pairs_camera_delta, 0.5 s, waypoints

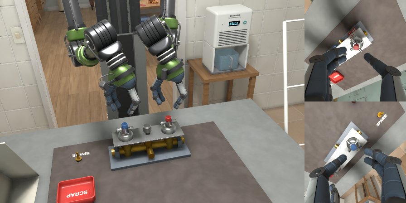R -93 21 905, -2 84 54, -84 -31 44, 39, tips 0 -28 145, 12 28 146, -12 28 146. L 53 1 930, -2 84 54, 84 30 -44, 39, tips 0 29 145, 12 -28 146, -12 -28 146. Base. Camera 693, -4 -86 -51

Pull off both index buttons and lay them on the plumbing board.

R: position x=+2 y=+52 z=+27 rotation rx=+0.2 ry=-0.4 rz=-0.3 grip=+1 thumb thumb_x=+0 thumb_y=+0 thumb_z=+0 index index_x=+0 index_y=+0 index_z=+0 middle middle_x=+0 middle_y=+0 middle_z=+0 | L: position x=+0 y=+50 z=+28 grip=+1 thumb thumb_x=+0 thumb_y=+0 thumb_z=+0 index index_x=+0 index_y=+0 index_z=+0 middle middle_x=+0 middle_y=+0 middle_z=+0
